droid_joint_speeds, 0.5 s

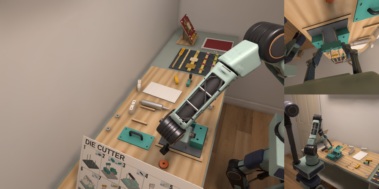R joints -23 40 18 99 -43 78 152, 446 126 966, 1 -64 -76, 100 2 0, 79. Torso joints 376. Base. Camera 338 681 1657, 35 -67 -65, -90 -43 -4

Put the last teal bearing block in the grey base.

[-0.03, 0.27, -0.04, -0.01, -0.11, -0.19, 0.18, 0.50, -0.001, 0.000, 0.000, 0.000]
